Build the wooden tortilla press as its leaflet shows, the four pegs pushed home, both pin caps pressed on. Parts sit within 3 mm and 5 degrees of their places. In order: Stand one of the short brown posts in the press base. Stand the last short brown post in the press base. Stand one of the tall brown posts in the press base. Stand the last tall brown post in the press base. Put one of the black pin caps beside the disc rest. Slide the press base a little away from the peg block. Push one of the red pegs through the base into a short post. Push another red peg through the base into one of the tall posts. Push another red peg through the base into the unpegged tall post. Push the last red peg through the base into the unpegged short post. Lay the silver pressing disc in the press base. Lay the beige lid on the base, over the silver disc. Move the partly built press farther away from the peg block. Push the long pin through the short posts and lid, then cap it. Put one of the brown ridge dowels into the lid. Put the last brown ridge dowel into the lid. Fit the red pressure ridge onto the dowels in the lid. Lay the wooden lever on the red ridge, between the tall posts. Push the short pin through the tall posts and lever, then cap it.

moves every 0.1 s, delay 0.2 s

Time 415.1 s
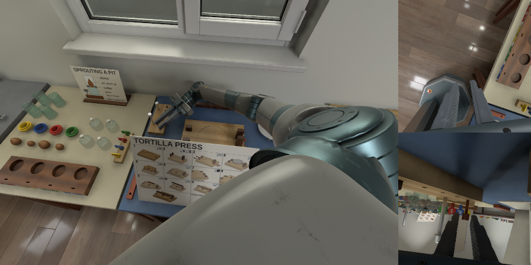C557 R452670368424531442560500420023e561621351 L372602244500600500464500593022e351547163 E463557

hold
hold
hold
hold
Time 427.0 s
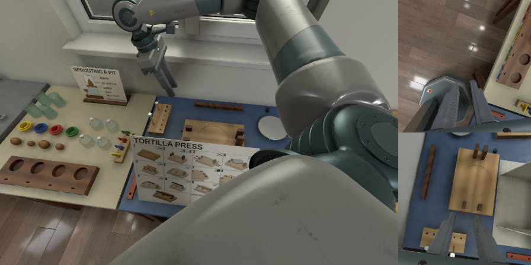C557 R479614368530595496488500401036e543541377 L372602244500600500464500593022e351547163 E463557

B500500499
B500500493
B501499480
B501499465
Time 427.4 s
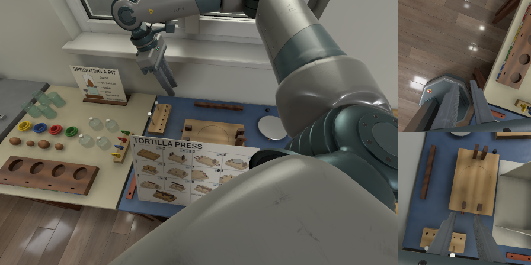C557 R479614368530595496488500401036e543541378 L372601244500600500464500593022e351547163 E463557

B502499452
B502498441
B502498433
B502498429
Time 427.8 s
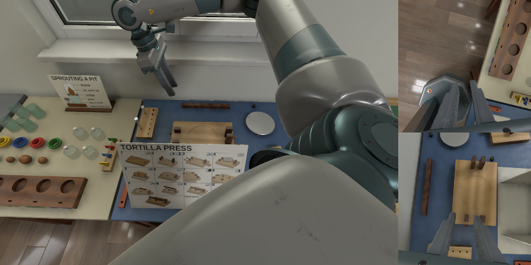C557 R479614369530595496488500401036e543541378 L372602245500600500464500593022e351547163 E463557

B503498427
B503498429
B502498434
R501499499 B502498441
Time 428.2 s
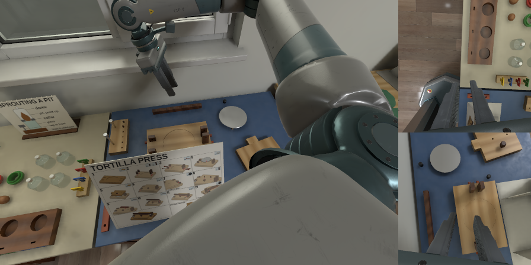C557 R479614368530595496488500401036e543541377 L372601244500600500464500593022e351547163 E463557

B501498452
B501499465
B501500479
B501500490
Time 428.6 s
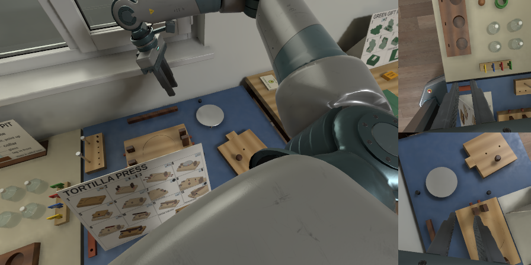C557 R479614368530595496488500401036e543541377 L372601244500600500464500593022e350547163 E463557

B503500488
B507500476
B511499461
B515499449
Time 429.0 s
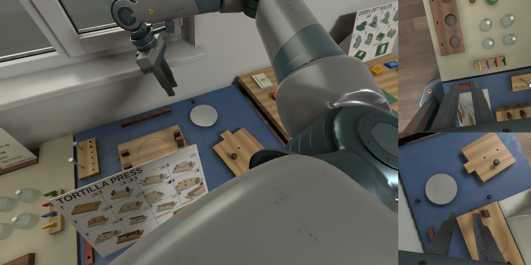C557 R479613369530595497488500401036e543541379 L372602245500600500464500593022e351547164 E463557

B518499439
B520498432
B521498428
B521498427
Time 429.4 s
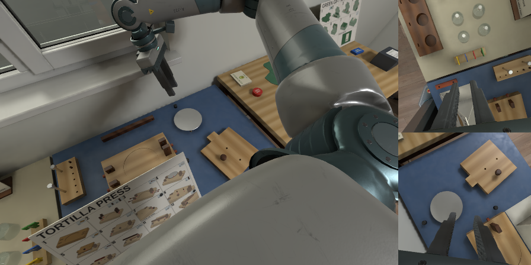C557 R479614368530595496488500401036e543541377 L372602245500600500464500593022e351547163 E463557

B520499429
B518499436
B515499445
B512499457
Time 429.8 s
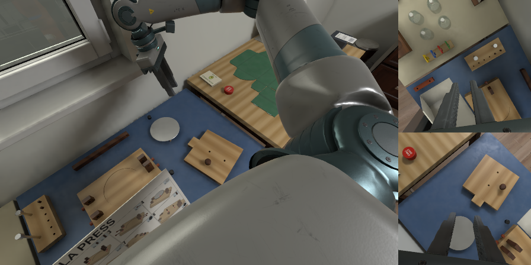C557 R479614368530595496488500401036e543541377 L372601244500600500464500593022e351547162 E463557

B508499470
B504499485
hold
hold
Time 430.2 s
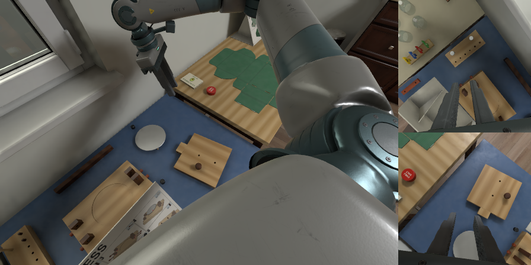C557 R479614368530595496488500401036e543540377 L372601244500600500464500593022e351547162 E463557

hold
hold
hold
hold
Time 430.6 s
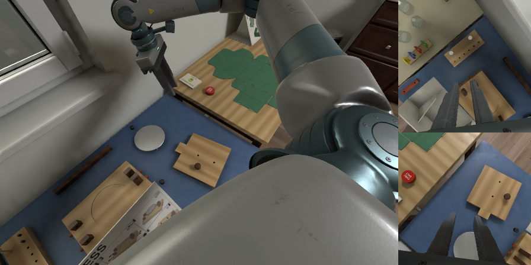C557 R479614368530595496488500401036e543541378 L372601244500600500464500593022e351547163 E463557

hold
hold
E504500
E523500
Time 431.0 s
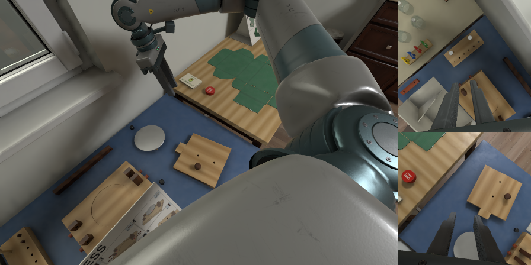C557 R479614368530595496488500401036e543541377 L372601244500600500464500593022e351547163 E463557

E553500
E587500
E613500
E625500
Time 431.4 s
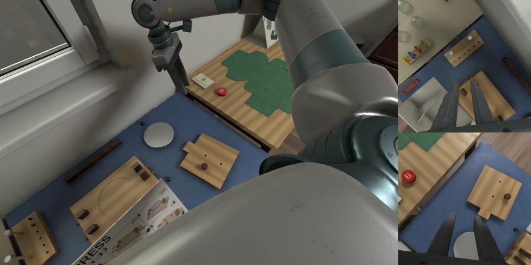C557 R503614370529595491471500404036e568541368 L376601267500600500481500598022e341547191 E474557

E620500
E598500
E564500
hold
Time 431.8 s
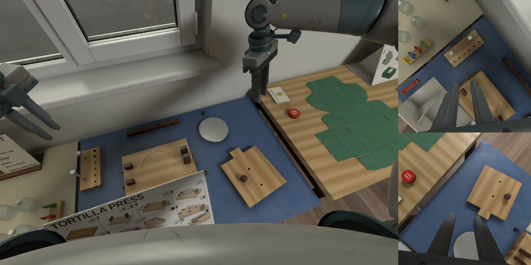C557 R571614352521595478428500431036e626541318 L410601324500600500531500595022e342547275 E503557

hold
hold
hold
hold
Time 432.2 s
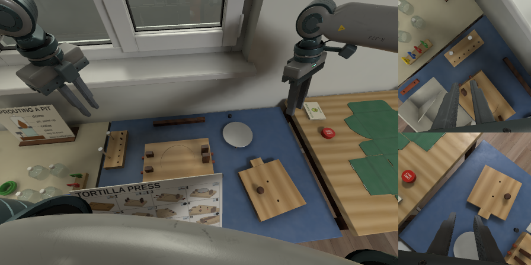C557 R584614343518595476420500440036e635541303 L421601334500600500542500591022e347547293 E509557

hold
R500503500501503500500 L505502500500503500500
R499508502502506500500 L511506502500506500503
R497515505503512500500 L520512504500511499500
R495521508504516499500 L528517506499515499500
R493525511505520499500 L534521508499519499500
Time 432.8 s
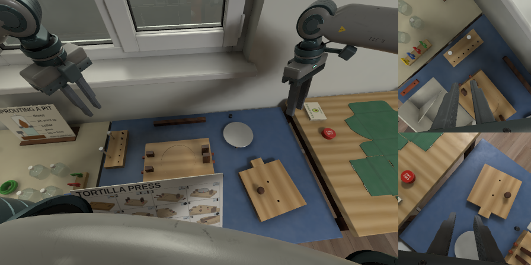C557 R584615344517596476418501443036e635542304 L423603335500600500546500589025e349547296 E509557

R493527512505521499500 L537523509499521499503
R493527514506522500500 L539524508500522498500
R493528514506522500500 L539524507500522498500
R493528514506522499500 L540524507500522498500
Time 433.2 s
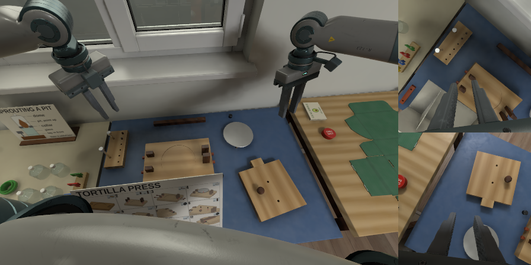C557 R581625348513597477406505465036e633547305 L434611338501600498565501576028e357550308 E509557

R493528514505522499500 L539524507500522499504e530510535
R493528515505523499500 L540524508500522499500
R494529515506523499500 L540524508500522499500
R495528514506523500500e494515504 L540524507500522498500
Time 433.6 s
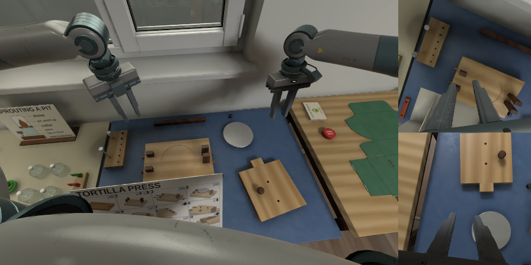C557 R578635353509598480401507492036e631553307 L448620341502600497584500555032e367554321 E509557

R495529513506522500500e494513504 L540524506501522498503
R495528513506522500500e493516504 L540524506501521499500
R494529512505522499500e493520503 L541524506501521499500
R494528513505522500500e492520504 L541524507501522499500
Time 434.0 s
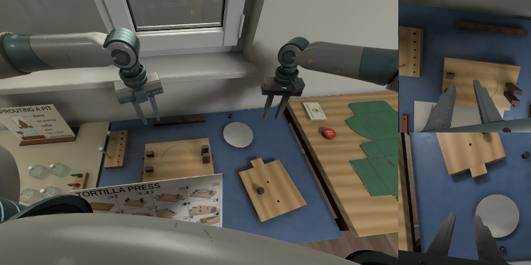C557 R576646359504599485403507521036e629559308 L462629343502600496595499530035e379559331 E509557

R495529512505522500500e492518504 L541525506500522499500
R495528513506522500500 L541524506501522499500
R494526513506523500500 L541524505501522499500
R493525514506523499500 L541524504501522499500
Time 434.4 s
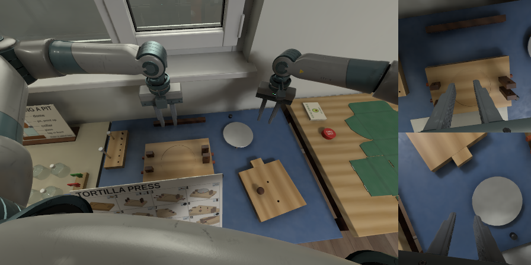C558 R574656363501599489412506547036e627565309 L477638346502600495600498503035e394564339 E509557

R493524516505523499500 L542524504501522499500
R492522517505521500500 L542524504501522499500
R492519518505520500500 L542524504502522500500
R493513515504516500500 L541524503502522500500
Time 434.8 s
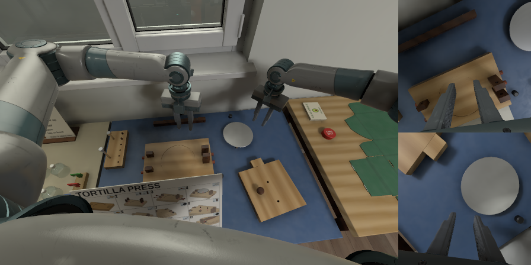C557 R572666369500600495429503570036e623571311 L492647348501600495597498476035e409570345 E509557

R495508511503511500500 L542524502502522499500
R497504506502506500500 L542524502502521499500e544513506
L542524502502521499500e545511505
L542523501502522500500
